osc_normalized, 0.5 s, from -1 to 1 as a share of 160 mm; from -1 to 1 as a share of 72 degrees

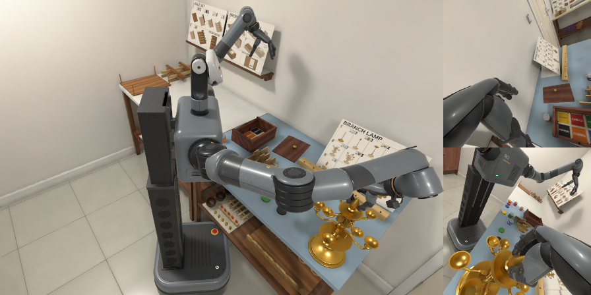R 565 -322 312, 0 0 -100, -41 91 0, 20, tips 17 29 123, 25 66 124, 6 65 124, -13 40 60. L 400 548 496, 0 0 -100, -98 20 0, 96, tips 17 13 122, 29 -106 123, 6 -107 125, -18 -107 121. Base. Camera 40 -809 966, 10 77 -63, 100 -8 5

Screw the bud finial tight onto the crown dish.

[0.007, -0.003, -0.005, -0.001, 0.002, -0.625, 0.89, 0.000, 0.000, 0.000, 0.000, 0.000, 0.000, 0.000, 0.000, 0.000, 0.000, 0.003, -0.006, 0.000, 0.000, 0.000, 0.000, 0.000, 0.000, -1.00, 0.000, 0.000, 0.000, 0.000, 0.000, 0.000, 0.000, 0.000, 0.000, 0.000, 0.000, 0.000, 0.000, 0.000, 0.000]
